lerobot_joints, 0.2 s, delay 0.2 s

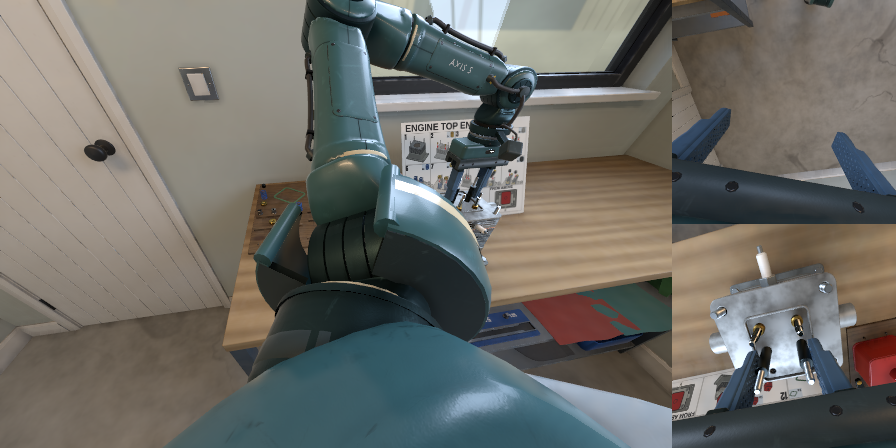R joints 151 49 48 105 -123 -72 -95, -139 -574 179, -1 0 -100, 93 38 0, 52. L joints 114 18 -99 80 -67 93 -119, 488 52 224, 0 0 -100, 0 100 0, 110. Torso joints 367. Base. Head -77 40. Camera 48 -84 454, 17 -75 -64, -98 -22 0
{"right_j1.pos": 150.6, "right_j2.pos": 48.7, "right_j3.pos": 48.0, "right_j4.pos": 104.6, "right_j5.pos": -123.1, "right_j6.pos": -72.4, "right_j7.pos": -94.5, "right_grip.pos": 47, "left_j1.pos": 113.9, "left_j2.pos": 17.9, "left_j3.pos": -99.0, "left_j4.pos": 80.1, "left_j5.pos": -67.5, "left_j6.pos": 92.6, "left_j7.pos": -119.0, "left_grip.pos": 100, "t1.pos": 366.8, "forward.pos": 0.0, "left.pos": 0.0, "turn_left.pos": 0.0, "pan.pos": -77.4, "tilt.pos": 39.9}

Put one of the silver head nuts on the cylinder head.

{"right_j1.pos": 150.6, "right_j2.pos": 48.8, "right_j3.pos": 48.0, "right_j4.pos": 104.4, "right_j5.pos": -123.1, "right_j6.pos": -72.6, "right_j7.pos": -94.4, "right_grip.pos": 61, "left_j1.pos": 113.8, "left_j2.pos": 17.9, "left_j3.pos": -99.0, "left_j4.pos": 80.2, "left_j5.pos": -67.5, "left_j6.pos": 92.6, "left_j7.pos": -119.0, "left_grip.pos": 100, "t1.pos": 366.9, "forward.pos": 0.0, "left.pos": 0.1, "turn_left.pos": 0.0, "pan.pos": -77.2, "tilt.pos": 39.9}
